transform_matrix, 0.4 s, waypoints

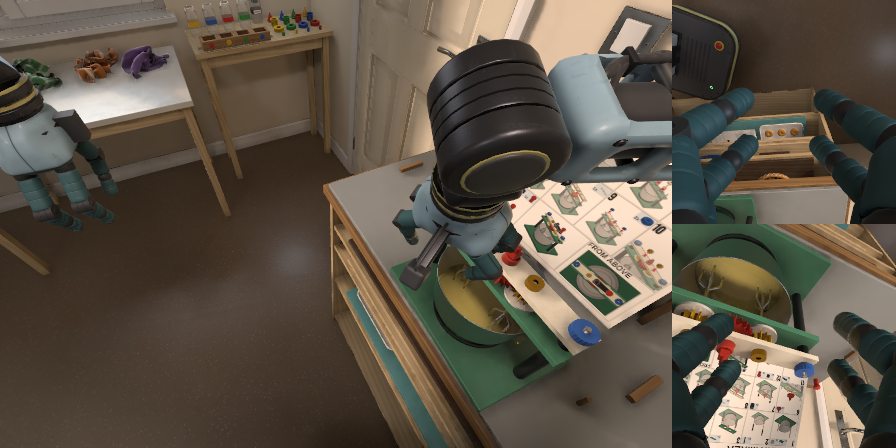R 362 -137 1118, 30 -22 -93, 62 78 2, 63, tips 19 -40 131, 19 40 131, -19 40 131, -19 -40 131. L 419 324 1124, 0 -1 -100, 94 34 0, 38, tips 19 27 131, 19 -27 131, -19 -27 131, -19 27 131. Base. Head 0 50. Camera 131 1 1428, 64 0 -77, 0 -100 0
right matrix: -0.724 0.620 0.303 0.362 0.582 0.784 -0.215 -0.137 -0.371 0.020 -0.928 1.118; gripper: 0.063; thumb: 0.019 -0.040 0.131; index: 0.019 0.040 0.131; middle: -0.019 0.040 0.131; ring: -0.019 -0.040 0.131
left matrix: -0.341 0.940 0.000 0.419 0.940 0.341 -0.006 0.324 -0.005 -0.002 -1.000 1.124; gripper: 0.038; thumb: 0.019 0.027 0.131; index: 0.019 -0.027 0.131; middle: -0.019 -0.027 0.131; ring: -0.019 0.027 0.131
base: 0.000 0.000 0.000
head: 0.002 0.873

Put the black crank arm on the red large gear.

right matrix: -0.516 0.837 0.183 0.351 0.795 0.548 -0.261 -0.240 -0.319 0.011 -0.948 1.117
left matrix: -0.341 0.940 0.000 0.418 0.940 0.341 -0.003 0.324 -0.003 -0.001 -1.000 1.125; gripper: 0.037
